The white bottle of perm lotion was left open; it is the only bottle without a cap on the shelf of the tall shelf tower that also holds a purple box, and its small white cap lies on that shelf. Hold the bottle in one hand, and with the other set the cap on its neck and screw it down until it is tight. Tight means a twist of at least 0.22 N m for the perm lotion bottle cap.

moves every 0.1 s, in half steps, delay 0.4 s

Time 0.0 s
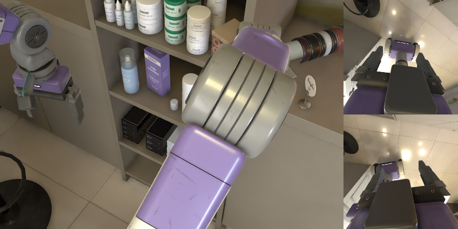C551 R532682389500600500598500478094e513588325 L433675392500600500598500478094e393576344

hold
R500504500 L500504500
R500512500e500512500 L500512500e500512500
R500524500e500524500 L500522500e500524500
R500534500e500536498 L500534500e500536500
R500542500e500542500 L500542500e500542500
R500552500e500546502 L500552500e502546502
R500552500e502546502 L500552500e501546504
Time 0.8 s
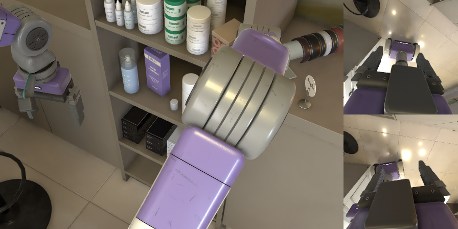C551 R532684389500600500598500478094e513589325 L433677392500600500598500478094e393577344

R500546500e500542500 L500546500e502544502
R500540500e500542500 L500542500e500542500
R500540500e500542500 L500540500e500542500
R500542500e500542500 L500542500e500542500
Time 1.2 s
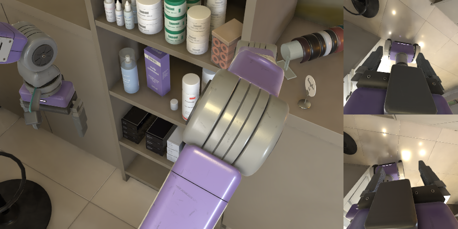C551 R531694389500600500598500478094e513597326 L433686392500600500598500478094e393585344

R500544500e500542500 L500544500e500542500
R500544500e500542500 L500544500e502542500
R500540500e500542500 L500540500e500542500
R500540500e500542500 L500538500e498542498
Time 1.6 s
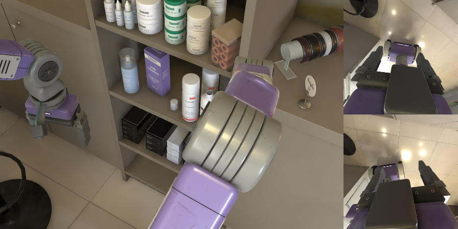C551 R532703389500600500598500478094e514606326 L433696392500600500598500478094e393594345

R500542500e500542500 L500542500e500542500
R500542500e500542500 L500542500e500542500
R500540500e500542500 L500542500e500542500
R500540500e500542500 L500540500e500542500
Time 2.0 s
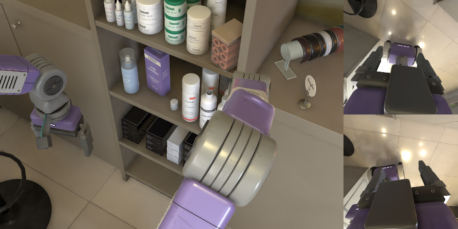C551 R532712389500600500598500478094e514616326 L433705392500600500598500478094e393603345

R500540500e500542500 L500540500e500542500
R500538500e500540498 L500538500e498542498
R500532500e499538496 L500532500e497540495
R500520500e498526498 L500520500e497528495
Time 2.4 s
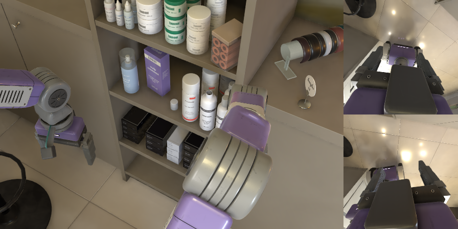C551 R532721389500600500598500478094e514625326 L433714392500600500598500478094e393613345

hold
hold
hold
hold
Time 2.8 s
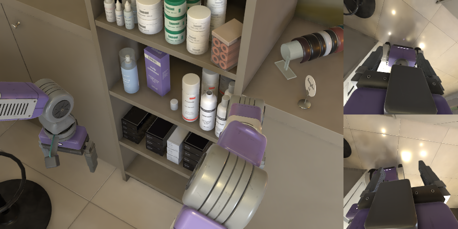C551 R532729389500600500598500478094e513633325 L433721392500600500598500478094e393621344

hold
hold
Le513498492
Le526494486
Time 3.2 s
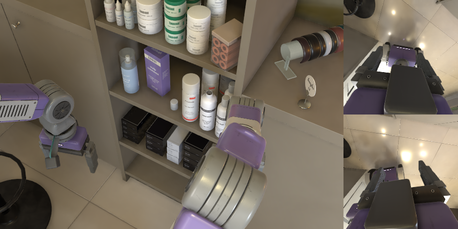C551 R532729389500600500598500478094e513634325 L433721392500600500598500478094e393623344

Le533492483
Le533494483
Le535496481
Le535496481
Le537496482
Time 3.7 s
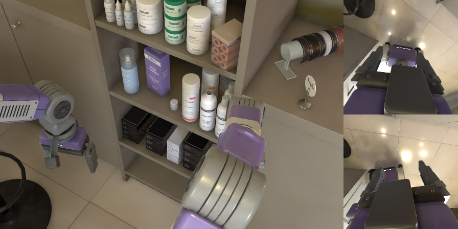C551 R531729389500600500598500478094e513635325 L433722393500600500598500478094e395622342

L500502500e539498482
Le539500482
R500502500500500500464 L500502500500500500460e539502482
R499504508505502497500 L507504507502502498460e530504488
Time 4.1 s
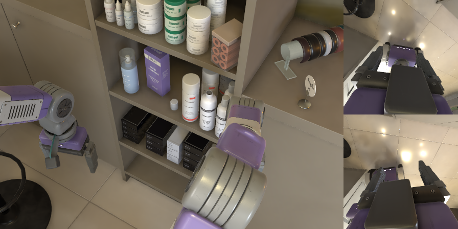C551 R532729389500600500598500478094e513635325 L433722392500600500598500478094e402621339

R495506517511502494500 L513508518509502497460
R491508531522504491500 L523518534515504494500
R487508543528506488500 L533524546520506491460
R487510547531506485500 L540528553522508489465
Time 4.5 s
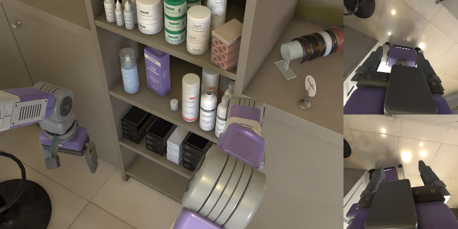C551 R532729389500600500598500478094e513634325 L433722393500600500598500478094e411621335

R484512548533506485500 L544530557526508488500
R484510548535508485500 L545530560526508488500
R484510548533508485500 L545528560526508488500
R484510548533506485500 L544528557526508488500
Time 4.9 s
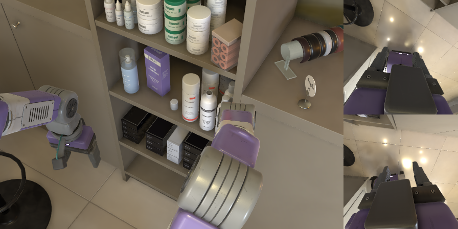C551 R530730393505599511597498476064e511633325 L437724398503600508597499476069e414623336

R485512546533506485500 L544528557526508488500
R485512546533508485500 L546526558526508486500
R485508546533508485500 L545528560526508486500
R485502546533508485500 L544528557526508488500
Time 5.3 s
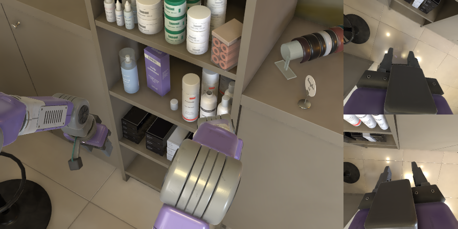C551 R527733405518591536595494469058e504631328 L447731412513595527595496469042e418627342

R489502547535508485500 L546526558526508488500
R489504547535506483500 L546526558526508488500
R487504547533506483500 L544526557526508488500
R485504546533508483500 L544526555526508488500
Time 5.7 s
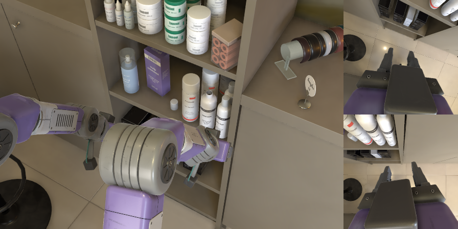C551 R523735413528580553593492463058e479634339 L455737423522588542593494463042e419634350

R485504544533508485500e406614522 L544524555526508486500e488560551
R485506542533508485500e417622513 L544526555526508488500e488566549
R483506542535506483500e429622503 L544524555526508488500
R486506540535508483500e444626497 L546524554526508488500
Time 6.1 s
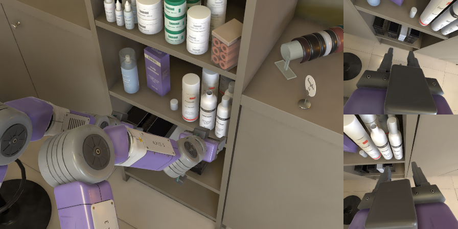C551 R520736424540559570589492456058e453650349 L466743437533575557590495456042e420644360

R486504540533508485500e449634488 L544524555526508488500
R484504540533506485500e464632482 L542524553524508488500
R484504538533506485500e483624481 L541522549524508488500
R487506528526506488500e495598483 L533518537520506491500
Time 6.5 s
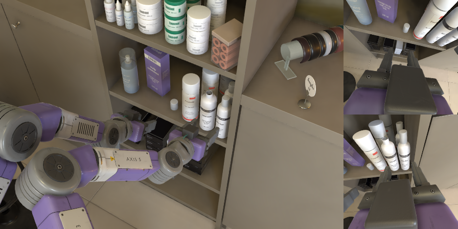C551 R517737432548539579586494450058e436675352 L474748447541562567587496451042e419658369

R491504521519504493500e504570488 L522512526513504494500
R495502509511504496500e503536492 L512504514507504497500
R497502504504502499500e502512498 L505502505502502498500
hold
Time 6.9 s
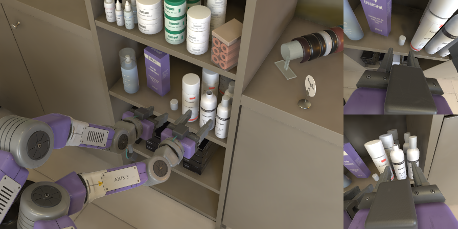C551 R513738442555510583583498444058e429702349 L484754460550543575584499445042e420675376

hold
hold
hold
Le489506506
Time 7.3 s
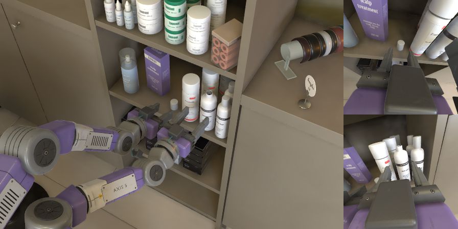C551 R511739445558500582582500442058e429711347 L487755464553537576582500443042e420683377

L500502500e472512512
Le463520517
Le461520514
Le464522513
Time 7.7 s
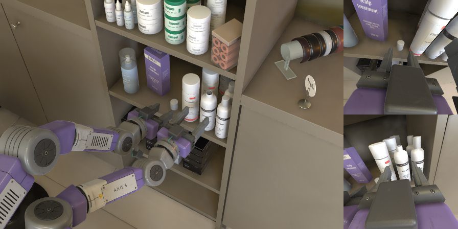C551 R511738445558500582582500442058e429711347 L487755464553537576582500443042e420683377

Le462526512
Le460530510
Le466530509
Le469532505
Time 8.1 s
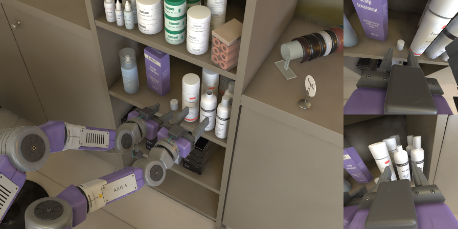C551 R511738445558500582582500442058e429711347 L487755464553537577582500443042e413686379

L500496500e471532506
Le479524503
hold
hold
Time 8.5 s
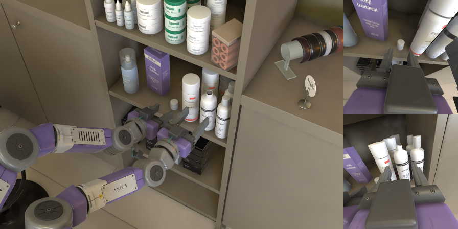C551 R511739445558500582582500442058e429711347 L487755464553537576582500443042e406692381

hold
Re500490502
Re511460518
Re518434525
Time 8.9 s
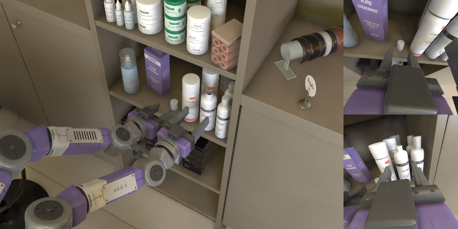C551 R511738445558500582582500442058e429711347 L487755464553537576582500443042e402696382

Re528424529
Re534430528
R502500500e544430527 Le500500500
Re555432527
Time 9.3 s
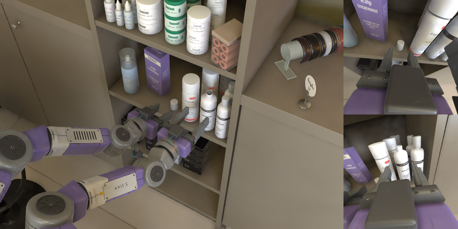C551 R511738445558500582582500442058e430707348 L487755464553537576582500443042e402696382

Re559436523
Re562446520
Re566450516
R500500500e573458515
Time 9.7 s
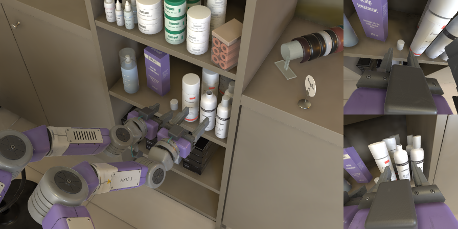C551 R512738445558500582582500442058e437692354 L487755464553537576582500443042e402696382

Re573464511
Re575472510
Re562482506
hold
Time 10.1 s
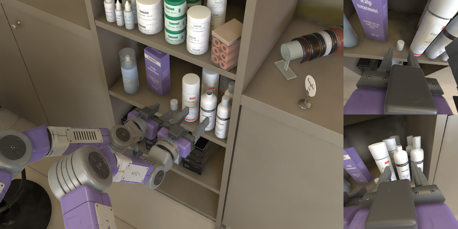C551 R511738445558500582582500442058e450680359 L487755464553537576582500443042e402696382

hold
hold
R500500500
R500500500500500500490 L500500500500500500495
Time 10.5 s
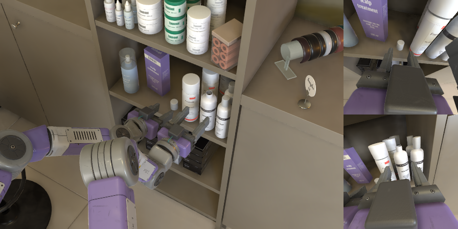C551 R512739445558500582582500442058e465674361 L487755464553537576582500443042e402696382

R503498505 L501502504
R510498512 L504504511
R517498521 L511508518
R520496527 L516510525
R520496527 L520512527
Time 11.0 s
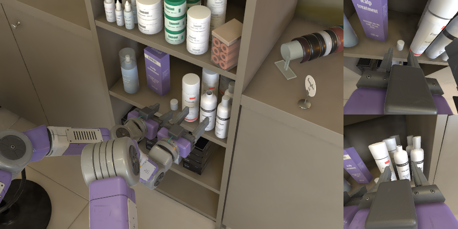C551 R511738445558500582582500442058e465674361 L487755464553537576582500443042e402696382

R517498523 L520512527
R513498518 L518512525
R512500516 L515510521
R512500516 L511508518
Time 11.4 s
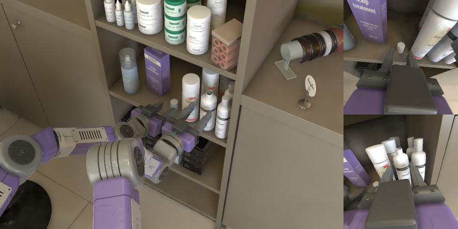C551 R515738450558500582582500442048e468675362 L489757468553537576582500443037e406699381

R512500516 L510506514
R512500516 L507506509
R512500516 L505504507
R512500516 L503502507
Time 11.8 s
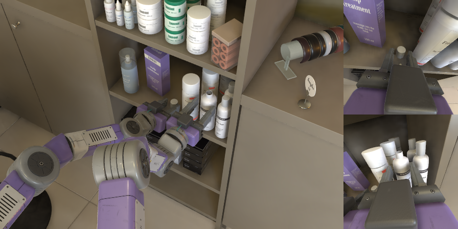C551 R518737454558500582582500442048e470677362 L493759473553537576582500443037e415706378

R512500514 L503502505
R507500509
hold
hold
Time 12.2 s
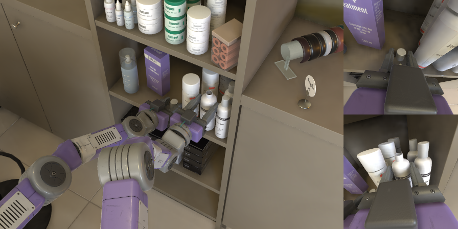C551 R520737458558500582582500442048e472680363 L494760475553537576582500443037e422711374

R500500500500500500492 L500500500502500500481
hold
L500500500500500500500
hold
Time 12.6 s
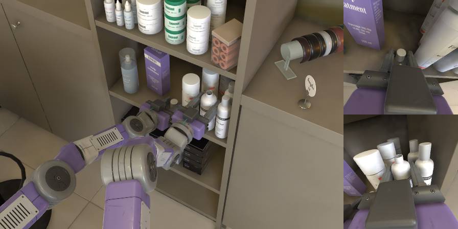C551 R522737459558500582582500442048e473681363 L494760476553537576582500443037e424712373

hold
hold
hold
R495494493500500500494 L499488496500500500493
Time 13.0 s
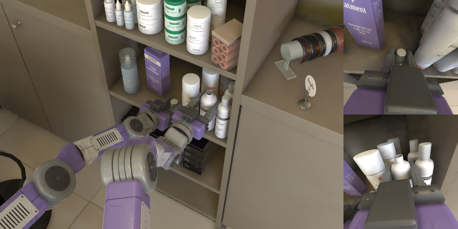C551 R522737459558500582582500442044e473681363 L495760476553536577582500443025e424713373

R488488484 L493472491
R473484467 L481460481500508500504
R459486449 L470456471500520500500
R444492445500492500500 L461452464500530500500
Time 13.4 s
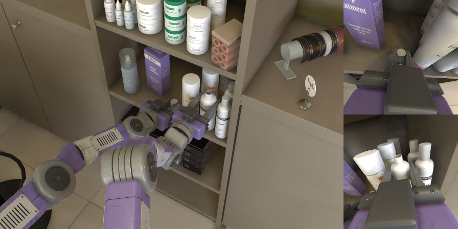C551 R522737459558500582582500442044e473681363 L495760476553536577582500443023e424712373

R432494453500480500500 L456452457500536500500
R427498464502470498500 L454454454500538500500
R427498474502466498500 L454454454500540500500
R428498481500464500500 L452454454500540500500
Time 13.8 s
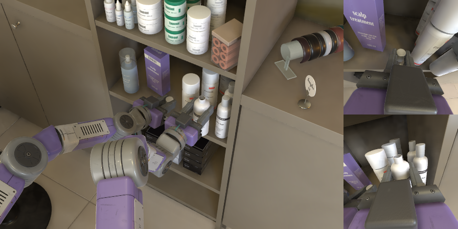C551 R515735451557501582582500443044e469674362 L490752471559536572577500436023e410701380

R428496483500462500500 L451454454500540500500
R426498480500462500500 L451454454500538500500
R426500480500464500500 L451456454500538500500
R426498478502464500500 L451456454500540498500
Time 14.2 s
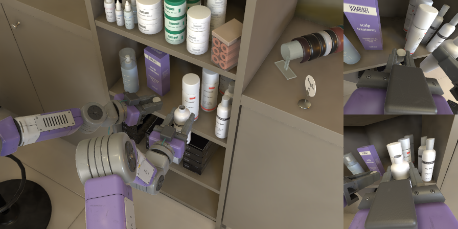C551 R500735443538500592592500462044e464668359 L481742461576537553557501418023e386695383

R426498478502464500500 L449456454498540498500
R428500479500462498500 L449456454498538500500
R427498476500462498500 L449454454500538500500
R429500477500464500500e482502497 L447456453500540500500
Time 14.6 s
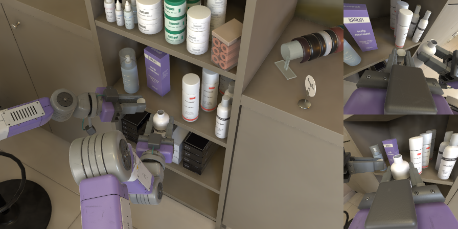C551 R484735439512501599599500488044e462664358 L470732451588537531533501406023e370694380

R433498477500466500500 L447456453498540500500
R446500482500474500500 L454460454498536500500
R462498486502482500500 L466466456500532500500
R479500493502488500500 L496482461500524500500
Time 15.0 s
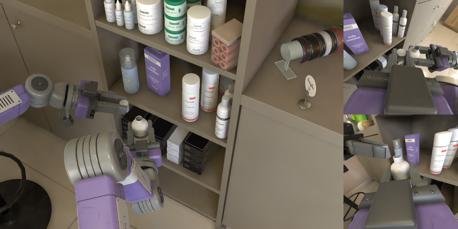C551 R468734433484500599599500516044e461664357 L460723441593537506506501400023e362692378

L527498470
R500500500 L544510477500504500500
L539510484
L524508490
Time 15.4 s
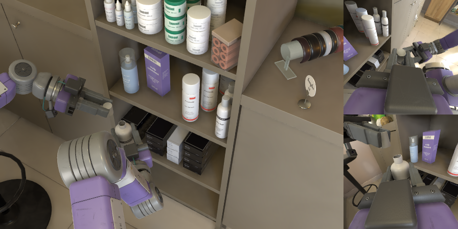C551 R458734430467500595595500533044e458664357 L452715431591537483481500402023e360689377

L511508494
L502506498
L500504502
hold
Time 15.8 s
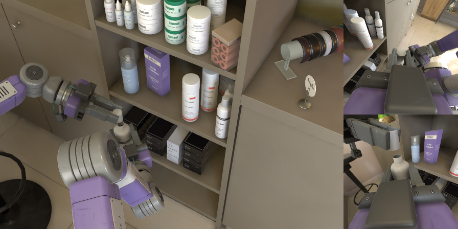C551 R458735430466500594594500534044e458664357 L459717427591537480478500402023e363689378

hold
hold
L500502498
L498504498
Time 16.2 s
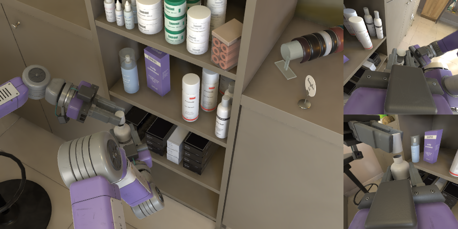C551 R458735430466500594594500534044e458664357 L460718427591537480478500402023e363690378

L496508497
L498508500
L500510500
L500510500
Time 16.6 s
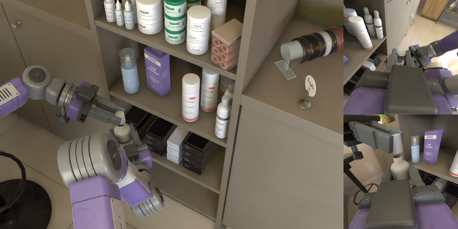C551 R458735430466500594594500534044e458664357 L460718426591537480478500402023e363690378

R500498500 L500510500
L500510500
L500510500
L500510500
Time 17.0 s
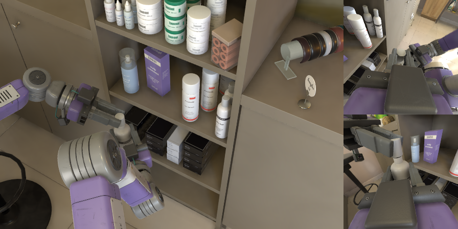C551 R458735430466500594594500534044e458664357 L460720426591537480478500402023e363691378

L500508500
hold
hold
L498502500500500500512
